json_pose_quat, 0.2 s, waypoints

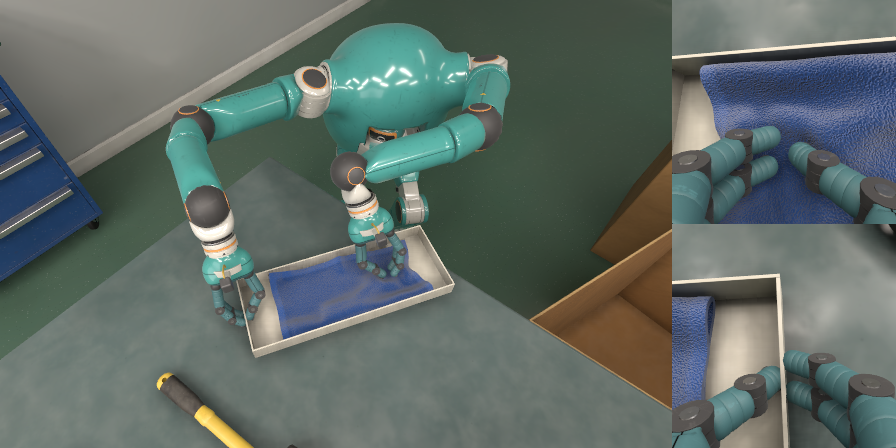R 688 -396 33, 46 13 -88, 24 -97 -1, 0, tips 0 -9 145, 12 7 147, -12 7 146. L 612 -104 30, 41 30 -86, 23 -95 -23, 6, tips 0 12 145, 12 -11 147, -12 -11 147. Camera 1039 -243 773, -60 5 -80, 9 100 -1
{"right": {"position": [0.688, -0.396, 0.033], "rotation": [0.037, -0.962, -0.115, -0.244], "gripper": 0.000, "thumb": [0.000, -0.009, 0.145], "index": [0.012, 0.007, 0.147], "middle": [-0.012, 0.007, 0.146]}, "left": {"position": [0.612, -0.104, 0.030], "rotation": [0.139, -0.961, -0.086, -0.225], "gripper": 0.006, "thumb": [0.000, 0.012, 0.145], "index": [0.012, -0.011, 0.147], "middle": [-0.012, -0.011, 0.147]}}

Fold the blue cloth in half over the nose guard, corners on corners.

{"right": {"thumb": [0.000, 0.001, 0.141], "index": [0.012, -0.002, 0.143], "middle": [-0.012, 0.002, 0.144]}, "left": {"position": [0.612, -0.104, 0.026], "thumb": [0.000, 0.013, 0.145], "middle": [-0.012, -0.012, 0.147]}}
